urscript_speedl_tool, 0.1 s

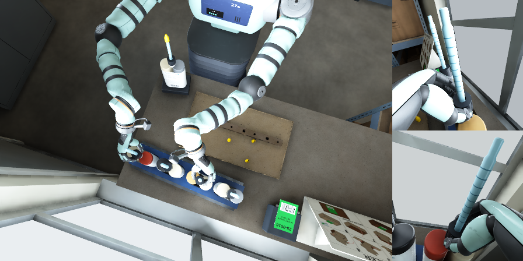R -212 819 86, 35 88 -31, -65 0 -76, 23, tips 13 22 104, 17 57 105, 4 59 105. L 11 815 -2, -24 82 -52, -91 0 43, 25, tips 13 -20 105, 18 -57 106, 3 -57 105. Base. Camera 1061, 0 98 21, 100 0 0

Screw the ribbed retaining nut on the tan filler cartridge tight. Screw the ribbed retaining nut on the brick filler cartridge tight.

speedl(in_tool([0.000, 0.000, 0.000, -0.57, 0.00, 1.12]), a=5) # right
rq_move(228) # right
set_thumb([0.000, 0.000, 0.000]) # right
set_index([0.000, 0.000, 0.000]) # right
set_middle([0.000, 0.000, 0.000]) # right
speedl(in_tool([0.002, -0.007, -0.008, -0.79, 0.00, 1.15]), a=5) # left
rq_move(225) # left
set_thumb([0.000, 0.000, 0.000]) # left
set_index([0.000, 0.000, 0.000]) # left
set_middle([0.000, 0.000, 0.000]) # left
set_base([0.000, 0.000, 0.00])
